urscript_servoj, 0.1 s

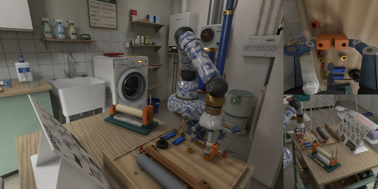R joints -15 44 37 97 -33 49 101, 430 320 51, 0 0 -100, 82 -58 0, 83, tips 0 -44 147, 41 28 147, -47 28 147. Torso joints 569. Base. Camera 1005 517 444, -66 -69 -30, -72 69 1
servoj([-0.2566, 0.7740, 0.6373, 1.7011, -0.5803, 0.8637, 1.7626])
rq_move(107)
set_thumb([0.000, -0.044, 0.147])
set_index([0.041, 0.028, 0.147])
set_middle([-0.047, 0.028, 0.147])
set_torso([0.569])
set_base([0.000, 0.000, 0.0000])

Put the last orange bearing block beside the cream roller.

rq_move(132)
set_thumb([0.000, -0.026, 0.143])
set_index([0.030, 0.006, 0.143])
set_middle([-0.048, 0.028, 0.146])
set_base([0.000, 0.000, 0.0002])
